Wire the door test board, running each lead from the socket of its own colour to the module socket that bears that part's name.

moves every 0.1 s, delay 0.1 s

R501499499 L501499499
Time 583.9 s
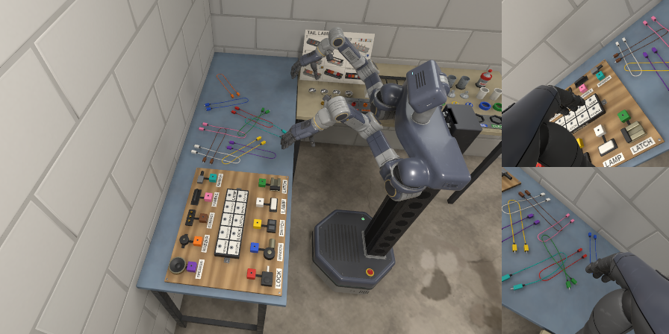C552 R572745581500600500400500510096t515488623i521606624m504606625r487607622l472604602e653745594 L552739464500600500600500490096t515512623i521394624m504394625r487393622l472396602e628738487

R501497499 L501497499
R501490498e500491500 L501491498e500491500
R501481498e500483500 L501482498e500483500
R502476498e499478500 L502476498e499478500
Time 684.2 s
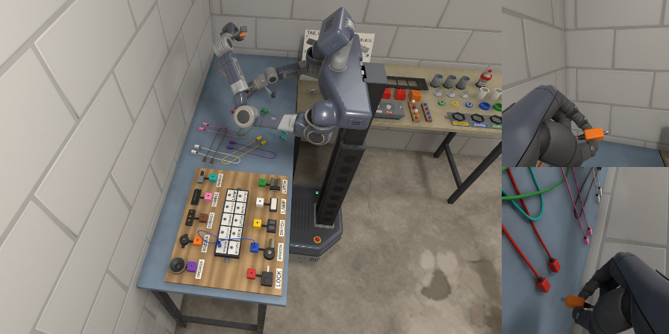C552 R486804610437565542445500416002t515533624i516556625m507544563r490542556l478541551e605759634 L492703598545567559538546419002t515466624i516443625m506455562r490457556l478458551e501730492

R500494448504491502500r499501499 L500534448490504527500
R491496450505492501500 L499534448490503527500
R482494452505491500500 L499534448490503526500e499511455
R477488456505490499500e453516493 L499534448490504526500
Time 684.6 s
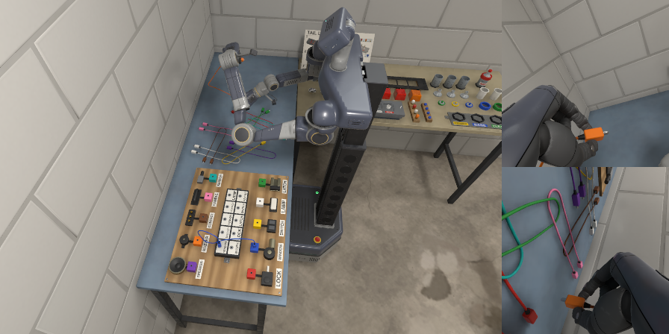C552 R484801587430561537457505410002t515533624i516556625m507545563r490542556l478542551e600771627 L490719575515588546515544412002t515466624i516443625m506455562r490457556l478458551e498736473

R478480459503488497500e446499505 L500535448490504526500
R481471461501485496500 L500535448490503526500
R483464463499483496500 L501535449490503526500
R483461463498482496500 L501536449490503526500
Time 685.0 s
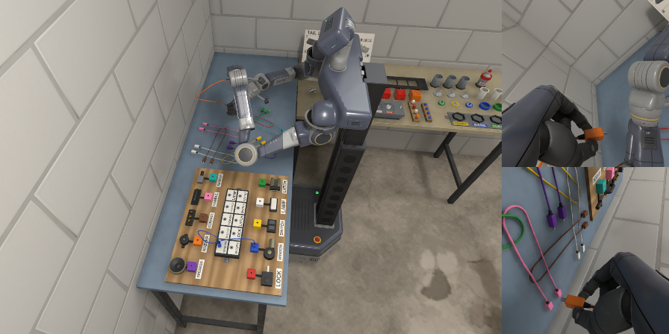C552 R474791569427563524476510403002t515533624i516556625m507545563r490543556l478542551e577770629 L488735551480592533495533406002t515466624i516443625m506455562r490457556l478458551e501743453

R483461463498482496500 L500536448490503526500e528524454
R483462463499482495500 L500536448490503526500e535526455
R484463464499482495500 L500536451490503525500e542530460
R486466467498484496500 L500533455491502523500e549531465
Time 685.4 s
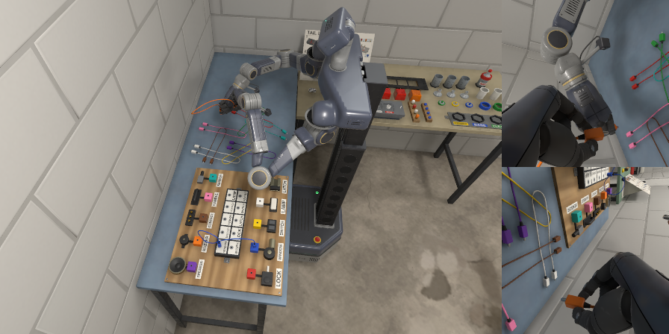C552 R466775552428569503504509401002t515533624i516556625m507545563r489543556l478542551e552753632 L486751528445581521482513403002t515466624i516443625m506455562r490457556l478458551e514755433

R490474476498488497500 L500524466494502517500e543524475
R494483485499492498500 L501515479496502511500
R497491493499496499500 L501507490497501506500
hold
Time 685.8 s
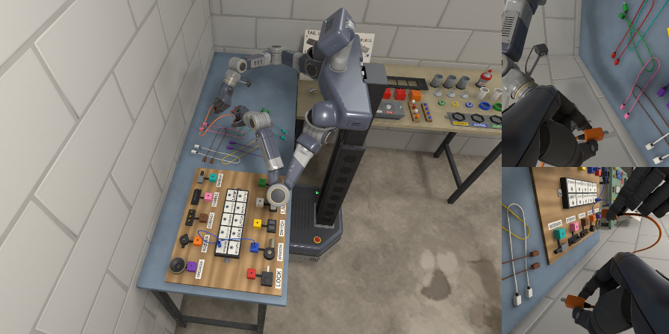C552 R461765542432572490521507402002t515533624i516556625m507545563r489543556l478542551e538744627 L485761514428567517477501403002t515466624i516443625m506455562r490457556l478458551e533766421

hold
L501500501500499499500
L501500500
hold
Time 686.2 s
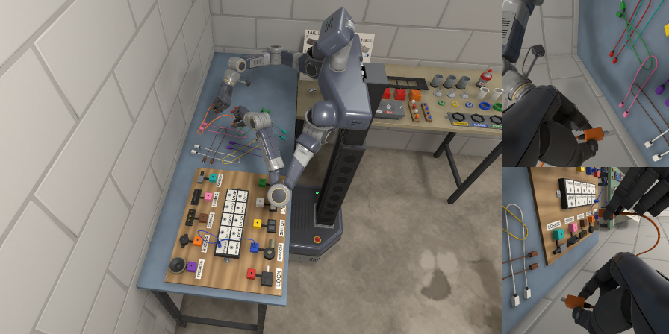C552 R461765542432573490521506403002t515533624i516556625m507545563r489543556l478542551e538744627 L485761514428567516478500402002t515466624i516443625m506455562r490457556l478458551e534767421

hold
L501499500
R501500501 L501499501
R501500503 L501499502
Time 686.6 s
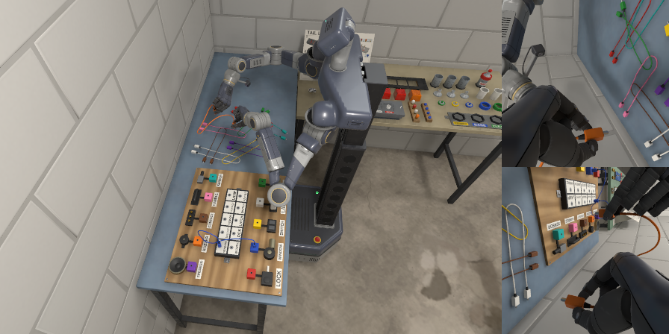C552 R461765542432572490521506402002t515533624i516556625m507545563r489543556l478542551e538744627 L485761514428567516478500402002t515466624i516443625m506455562r490457556l478458551e534767421

hold
hold
hold
hold
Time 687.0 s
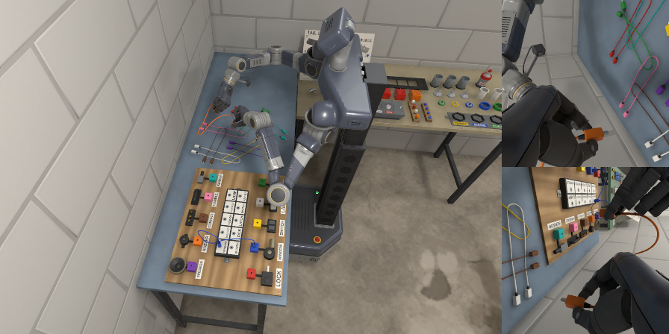C552 R461765543432573490521506402002t515533624i516556625m507545563r490543556l478542551e538744627 L485761515428567516478500402002t515466624i516443625m506455562r490457556l478458551e533766421

hold
hold
hold
B501504502
Rt504519494r500501500 B502512508
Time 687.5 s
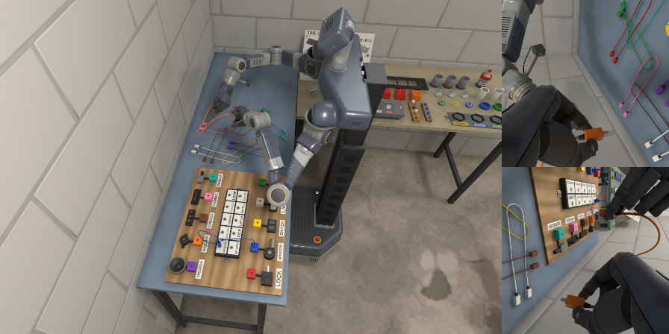C552 R461765543432573490521506402002t515533624i516556625m507545563r489543556l478542551e538744627 L485761515428567516478500402002t515466624i516443625m506455562r490457556l478458551e533766421

R501500498 B504522516
B506532524
B508541530
B509549535
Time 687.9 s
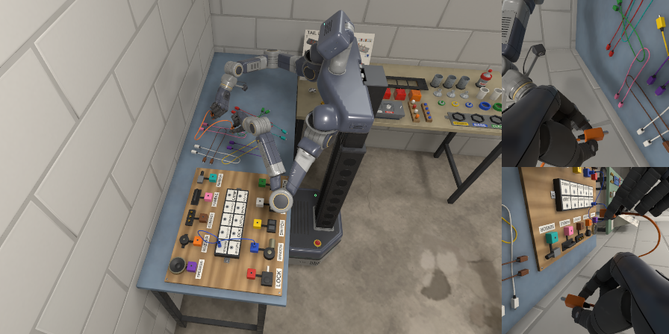C552 R458765529432572486526506404002t516533624i516557625m507545563r490543556l478542551e530744615 L483760502427567513482499402002t515466624i516443625m506455562r490457556l478458551e535767409

B509555539
B510559543
B510561545
B510562546
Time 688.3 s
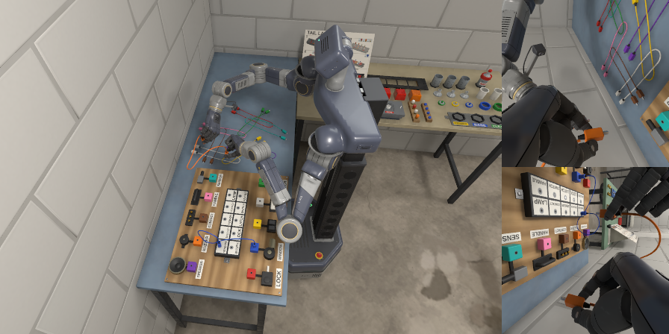C552 R451765488435573479537506407002t516533624i516557625m507545563r490543556l478542551e513744583 L479761464426567504494500400002t515466624i516443625m506455562r490457556l478458551e542767379

B510562545
B510560543
B509555540
B508549536
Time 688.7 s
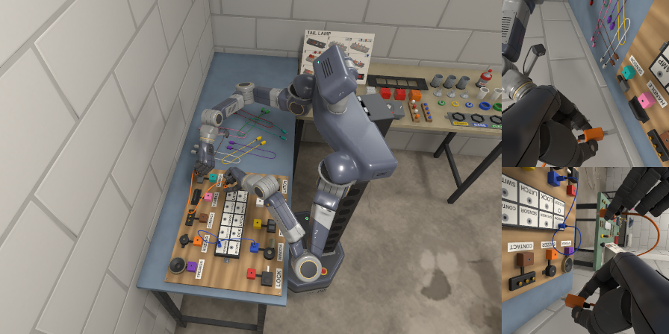C552 R449765440438573470550506413002t516533624i516557625m507545563r490543556l478542551e498744544 L480761421426567494508500400002t515466624i516443625m506455562r490457556l478458551e554766346

B507541530
B506533524
B505523517
Rt502518493 B503513510
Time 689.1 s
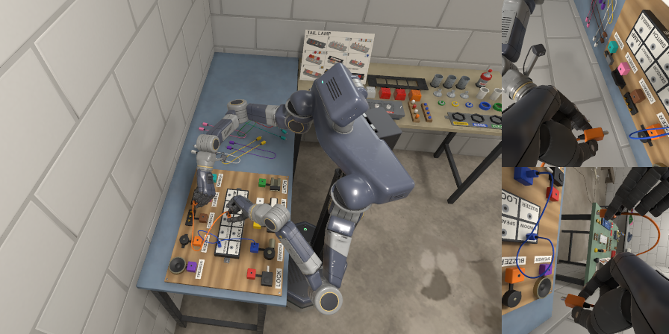C552 R453765407441573464558507419002t516533624i516557625m507545563r490543556l478542551e490744516 L485761391427567487518500402002t515466624i516443625m506455562r490457556l478458551e566766324

hold
hold
hold
hold
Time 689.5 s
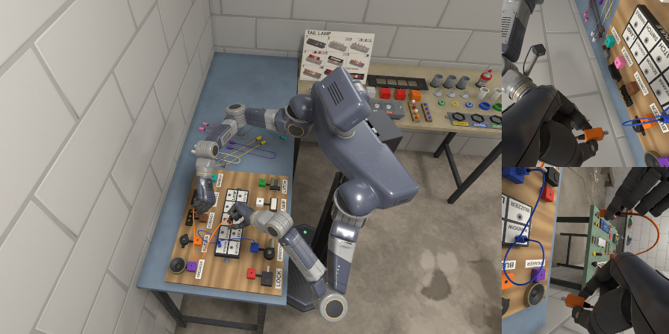C552 R453765402442573463559506420002t516534624i516557625m507545563r490543556l478542551e489744511 L486761386427567486520500402002t515466624i516443625m506455562r490457556l478458551e568766320

hold
hold
hold
hold
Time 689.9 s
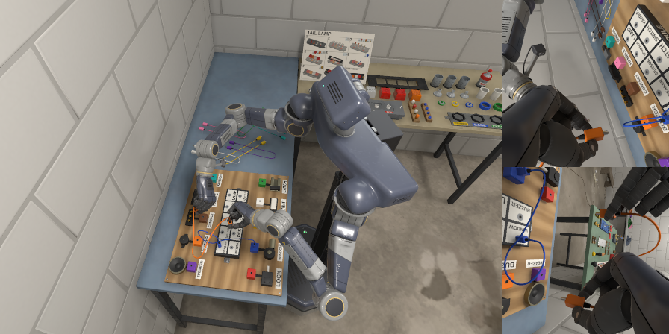C552 R453765402442572463559506420002t516534624i516557625m507545563r490543556l478542551e489744510 L486761386428567485520500402002t515466624i516443625m506455562r490457556l478458551e568767320

hold
hold
hold
L501503500498497503500
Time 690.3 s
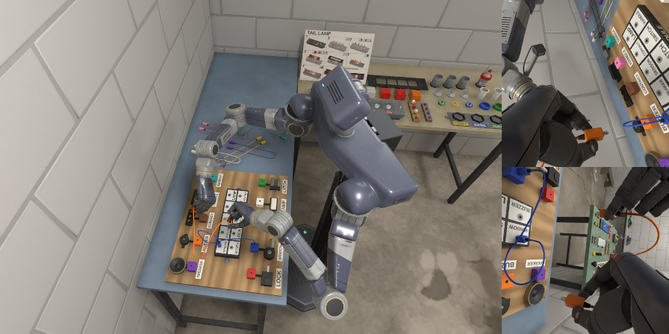C552 R453765402442572463559506420002t516534624i516557625m507545563r490543556l478542551e489744510 L486761386427567485520500402002t515466624i516443625m506455562r490457556l478458551e568767320

L501508501496494506500
L501515502493490510500
L500521502493489513500
L500530502498495510500e541529522
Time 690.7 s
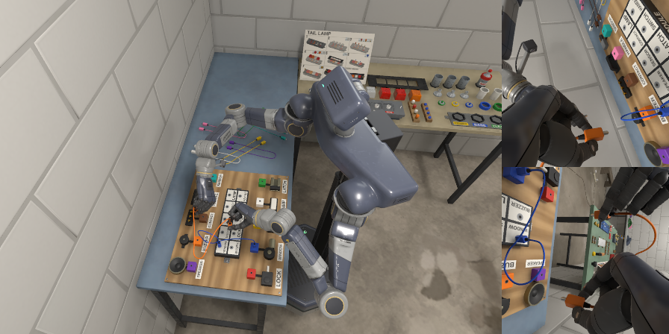C552 R453765402442573463559506420002t516534624i516557625m507545563r490543556l478542551e489744510 L486764386424560475529496404002t515466624i516443625m506455562r490457556l478458551e571772324

L500538500503502506500e549514512
L500542499508507499500
L499544498510510492500
L498541496508508490500
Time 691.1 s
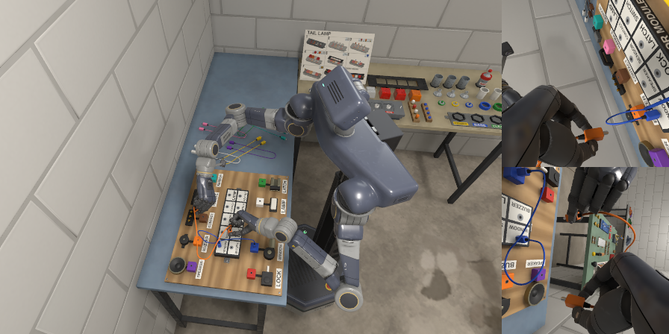C552 R453765402442572463559506420002t516534624i516557625m507545563r490543556l478542551e489744510 L485780387419554477529502404002t515466624i516443625m506455562r490457556l478458551e589778329

L499536497504505492500
L500533500501503494500
L501529501500502496500
Rt501518494 L502521501
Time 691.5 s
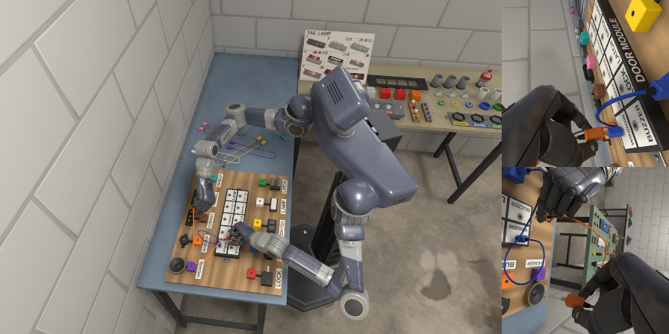C552 R453765402442573463559506420002t516534624i516557625m507545563r490543556l478542551e489744510 L484796386424564488521506402002t515466624i516443625m506455562r490457556l478458551e589771322

L502514501500501499500
L501507500
hold
L501500501
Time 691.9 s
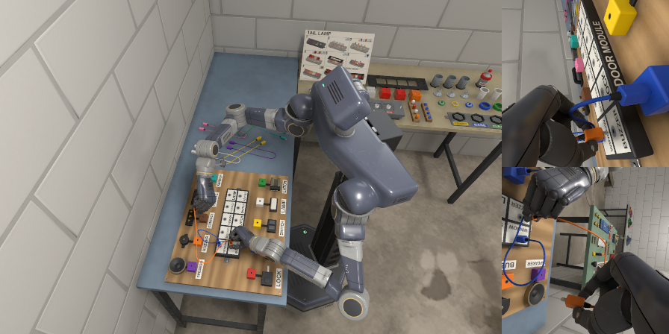C552 R453765402442572463559506420002t515533624i516557625m507545563r490543556l478542551e489744510 L485805386426566489519506402002t515466624i516443625m506455562r490457556l478458551e589770321

hold
hold
hold
hold
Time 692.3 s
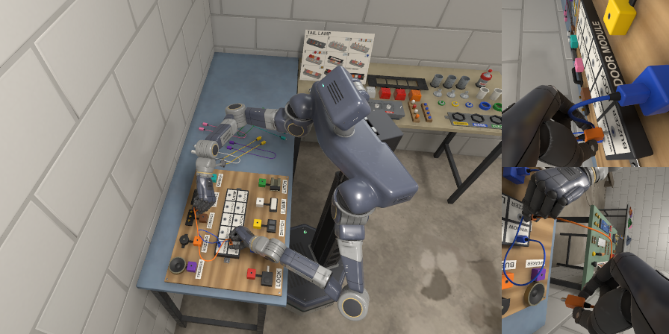C552 R453765402442573463559506420002t515533624i516557625m507545563r490543556l478542551e489744510 L485805386426567489519506402002t515466624i516443625m506455562r490457556l478458551e588770321

hold
hold
hold
hold
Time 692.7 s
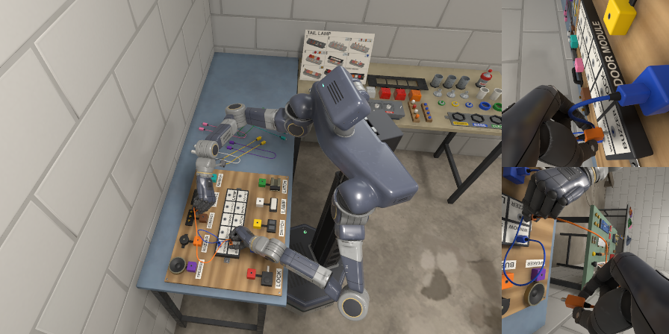C552 R453765402442573463559506420002t515533624i516557625m507545563r490543556l478542551e489744510 L485805386426567489519506402002t515466624i516443625m506455562r490457556l478458551e588770321

hold
hold
L501501501
L501503501
L501504500
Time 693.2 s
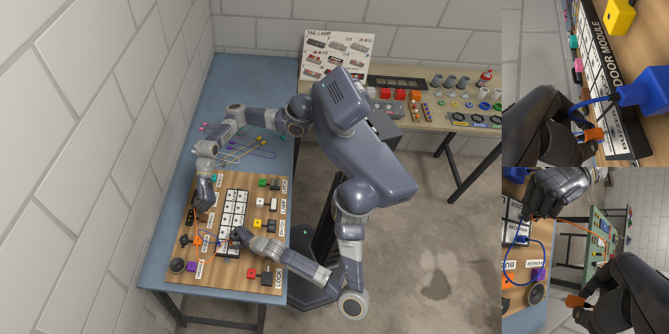C552 R453765402442573463559506420002t515533624i516557625m507545563r490543556l478542551e489744510 L485805386426567489519506402002t515466624i516443625m506455562r490457556l478458551e588770321

L501503500
L501503500
L501504501
L501504501
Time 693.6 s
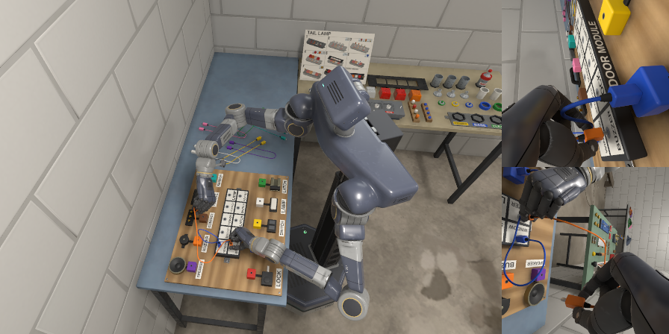C552 R453765402442573463559506420002t515533624i516557625m507545563r490543556l478542551e489744510 L485807386426566489519506402002t515466624i516443625m506455562r490457556l478458551e589771321

L501504500
L501504500
hold
hold
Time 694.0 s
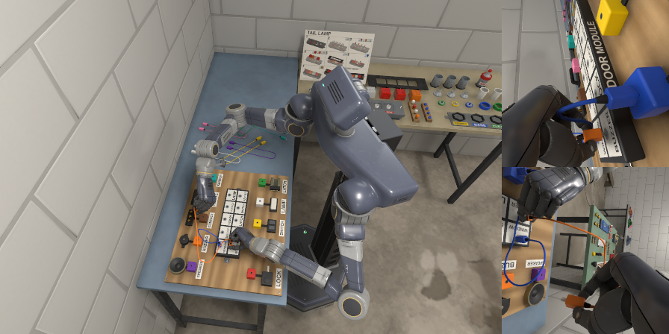C552 R453765402442572463559506420002t515533624i516557625m507545563r490543556l478542551e489744510 L485808387426566489519506402002t513466624i516443625m506455562r490457556l478458551e589771321

hold
L502505497t505477491i505523489
L502507495t505475490i505525488
Rt503519494 L502508494
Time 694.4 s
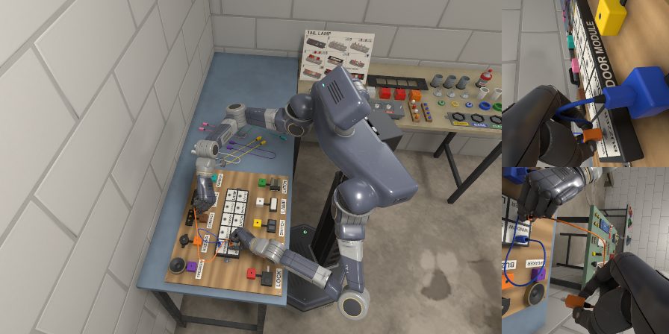C552 R453765402442572463559506420002t515533624i516557625m507545563r490543556l478542551e489744510 L485808386426566490519506402002t513465624i516443625m506455562r490457556l478458551e589770321

L502510493e500497498
L502511493
L502511494499500498500
L502510494
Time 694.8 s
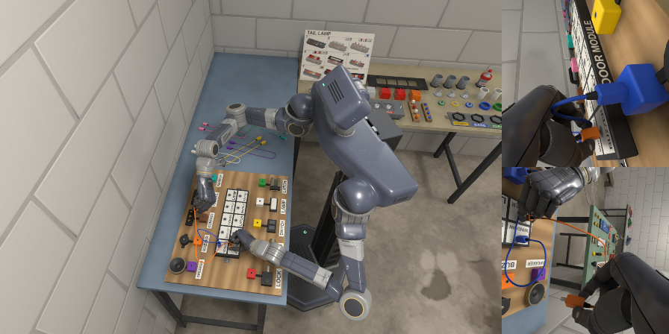C552 R453765402442572463559506420002t515534624i516557625m507545563r490543556l478542551e489744510 L485809385425566490519507402001t511463623i516441626m506455562r490457556l478458551e589769320

hold
hold
hold
hold
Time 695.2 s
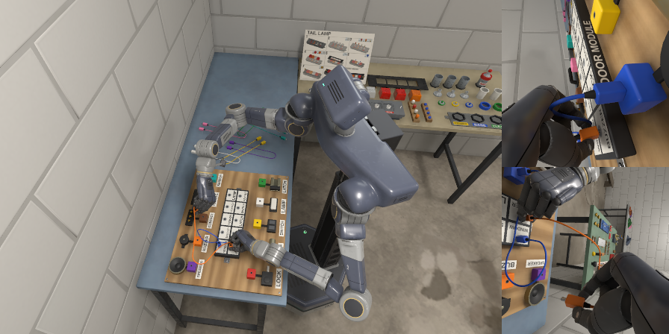C552 R453765402442572463559506420002t515534624i516557625m507545563r490543556l478542551e489744510 L485810385425566491519507402000t511463623i515440626m506455562r490457556l478458551e589768319

hold
hold
hold
L503511495
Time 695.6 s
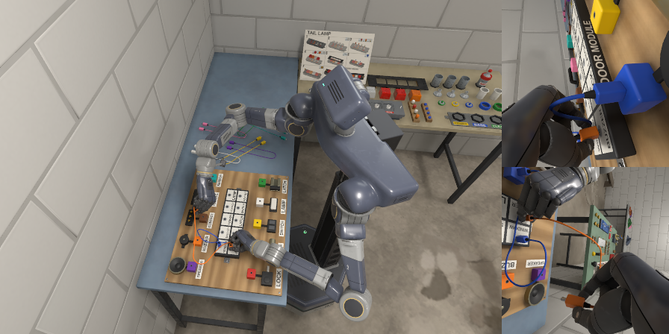C552 R453765402442572463559506420002t515534624i516557625m507545563r490543556l478542551e489744510 L485810385425566491519507402000t511463623i515440626m506455562r490457556l478458551e589768319

L503513494t507476490i506530486
L502512492
L502510491
Li506532485
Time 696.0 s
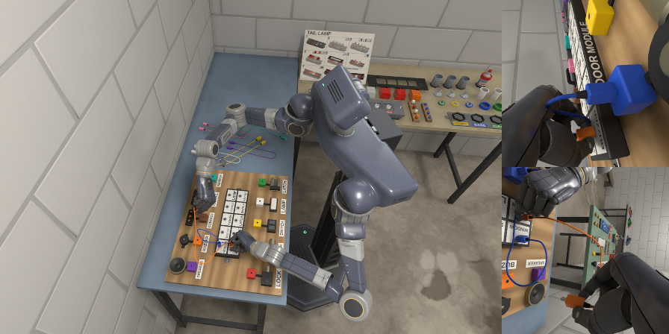C552 R453765402442572463559506420002t515534624i516557625m507545563r490543556l478542551e489744510 L485811385426566491519507402000t512461622i515439626m506455562r490457556l478458551e589768319

hold
hold
L502508494
L501504496
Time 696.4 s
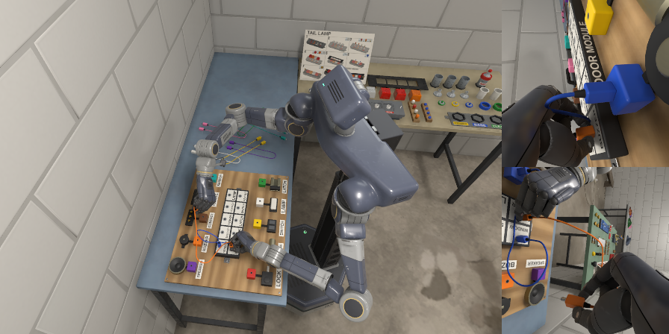C552 R453765403442572463559506420002t515534624i516557625m507545563r490543556l478542551e489744510 L486812385426566491519507402000t512460622i515437626m506455562r490457556l478458551e589767319

L501501499
L501499501
L501497501
hold
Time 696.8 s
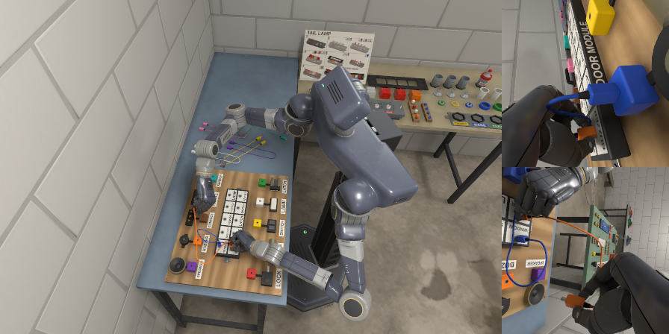C552 R453765402442573463559506420002t515534624i516557625m507545563r490543556l478542551e489744510 L485811385426567490519506402000t513461623i516439626m506455562r490457556l478458551e589769320

L502498501
hold
hold
Li505532485
Lt503484494i503524490m500500502r500501502l500501501
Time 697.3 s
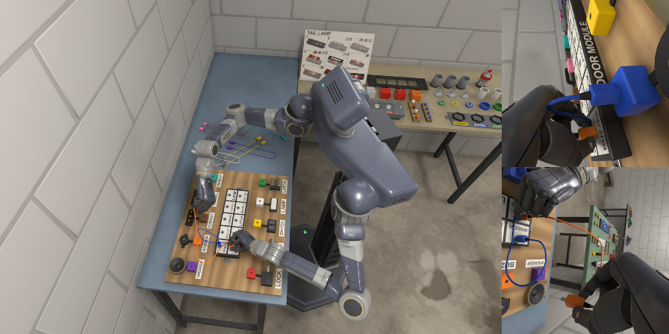C552 R453765402442573463559506420002t515534624i516557625m507545563r490543556l478542551e489744510 L485811385427567489519506402000t514461623i516439626m506455562r490457556l478458551e590770321

Lt502499499i501508497m500502506r500503504l501501503
Lt500510501i495496498m500501508r500503510l501502507
Lt499510501i489492499l500501505
Lt501510501i494492499m500500506l500501503
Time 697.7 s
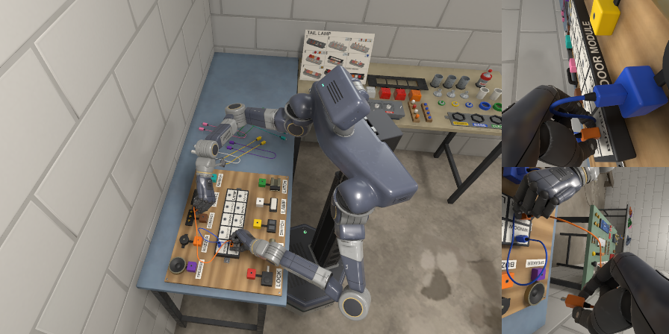C552 R453765402442572463559506420002t515534624i516557625m507545563r490543556l478542551e489744510 L485810386426567490519506402002t514465623i520440626m506456568r490460560l479460554e590770321

Lt501505501i497495500m500500502l500500502
Lt500501500i499499500m500500502
Lt500499500i500501500m500500502
Ll500500501
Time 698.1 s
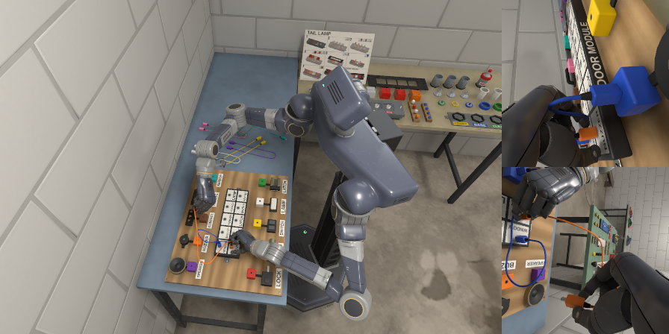C552 R453765402442573463559506420002t515534624i516557625m507545563r490543556l478542551e489744510 L486811385426567489519506402015t515474625i515432625m507456572r490460566l478460558e590770321

Ll500500501
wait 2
R501501500t503519493i503484494 Ll501501501
R501507497499502501500 L506497501
R500516494497506502500 L513493503
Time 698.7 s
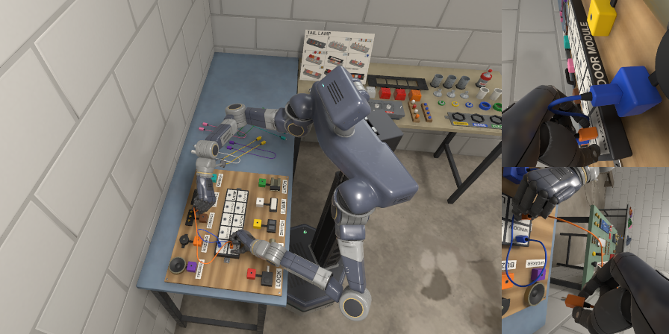C552 R453766402442572463559506419002t515534624i516557626m507545563r490543556l478542551e489744510 L486811385426567489519506402013t515473624i515433625m507456574r490460566l479461559e590770321

R500529489495510503500 L522484504
R500540486493513504500t503518494i502482493 L527474507
R500542485493512504500 L524467516500503502500e516502505
R499541488495509503500 L518464526500505503500
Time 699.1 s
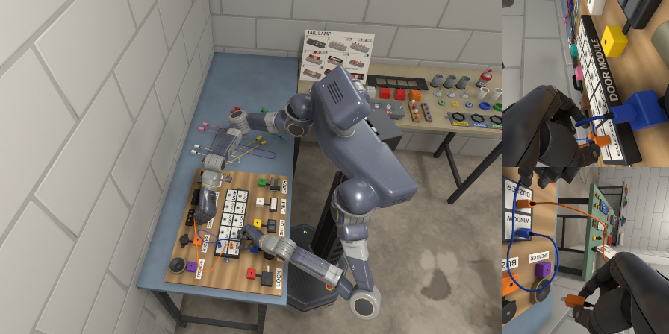C552 R452780397433567468545502411002t516534624i516558626m507545563r490543556l478542551e493754509 L495802388426566490519506402013t515473624i515433625m507456574r490460566l479461560e598769322

R497538494497505501500e512522494 L510467536500507505500
R497534499499501500500 L503473541500509506500
R496530502500498500500 L502480534500507505500
R497526502500497500500t502518494i504480492 L503487523501505503500
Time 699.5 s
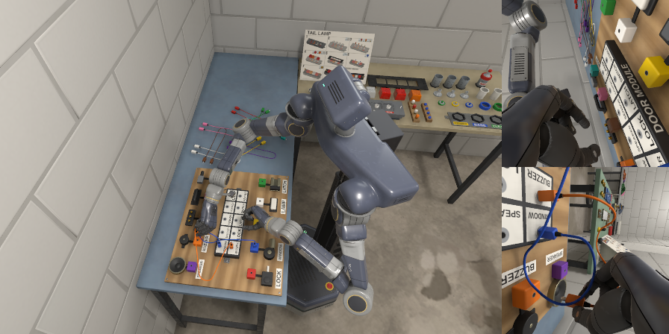C552 R450796394430565469540499408002t516534624i516558626m507545563r490543556l478542551e498764506 L499788404420561499507507400013t515473624i515433625m507456574r490460566l479461560e594775326

R499519502500498499500 L503494512
R500512501
R500505500
hold
